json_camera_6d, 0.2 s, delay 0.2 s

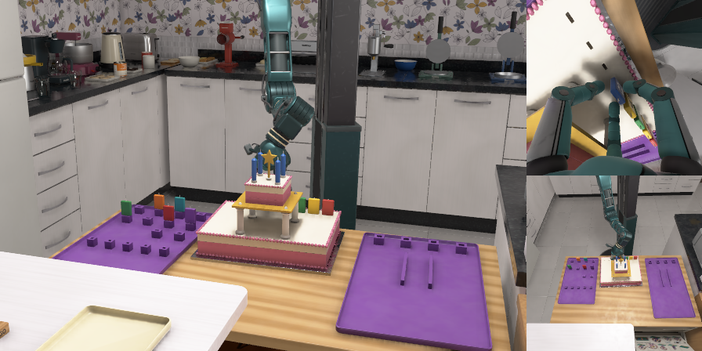R 24 63 1689, 1 95 32, 97 -9 21, 34, tips 0 -26 153, 21 12 153, -22 13 152. Base. Camera 653, 1 -96 -29
{"arm": {"position": [0.024, 0.063, 1.689], "rotation": [-0.230, -0.311, 0.922, 0.973, -0.088, 0.213], "gripper": 0.034, "thumb": [0.000, -0.026, 0.153], "index": [0.021, 0.012, 0.153], "middle": [-0.022, 0.013, 0.152]}, "base": [0.000, 0.000, 0.000]}

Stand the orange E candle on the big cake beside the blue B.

{"arm": {"position": [0.025, 0.042, 1.683], "rotation": [-0.230, -0.309, 0.923, 0.973, -0.087, 0.214], "gripper": 0.032, "thumb": [0.000, -0.025, 0.153], "index": [0.021, 0.012, 0.153], "middle": [-0.022, 0.013, 0.153]}, "base": [0.000, 0.000, 0.000]}
